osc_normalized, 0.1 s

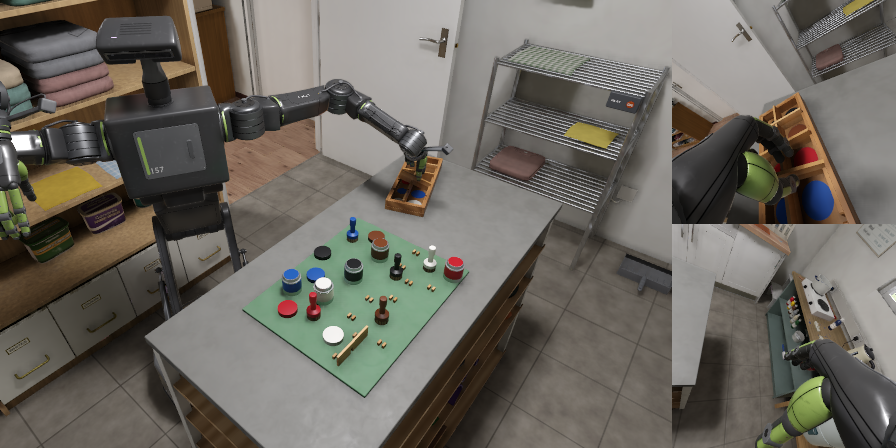R 410 -270 381, 0 0 -100, 100 0 0, 96, tips 15 -12 123, 21 106 124, 4 106 125, -13 107 122, -28 104 102. L 117 767 77, -7 12 -99, 82 -55 -12, 22, tips 15 -28 125, 24 -66 125, 6 -66 125, -10 -40 64, -22 -39 59. Base. Camera 1272 53 908, -74 26 -62, 34 94 0

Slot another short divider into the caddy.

[0.000, 0.000, 0.000, 0.000, 0.000, 0.000, -1.00, 0.000, 0.000, 0.000, 0.000, 0.000, 0.000, 0.000, 0.000, 0.000, 0.000, 0.000, 0.000, 0.000, 0.000, 0.000, -0.012, -0.016, 0.009, -0.019, -0.001, -0.021, 0.75, 0.000, -0.007, 0.001, 0.000, 0.000, 0.000, 0.000, 0.000, 0.000, 0.000, 0.000, 0.000, 0.000, 0.000, 0.000, 0.000, 0.000, 0.000]
